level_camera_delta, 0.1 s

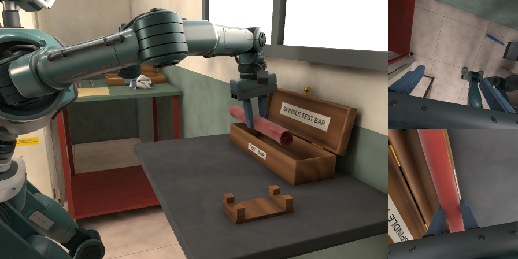R 163 228 827, 14 99 5, -93 14 -33, 28. L -271 205 1387, 0 100 0, 39 0 -92, 110. Base. Camera 328, 0 29 96, 100 1 0

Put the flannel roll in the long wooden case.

R541501501502500493473 L500500500 B500500500
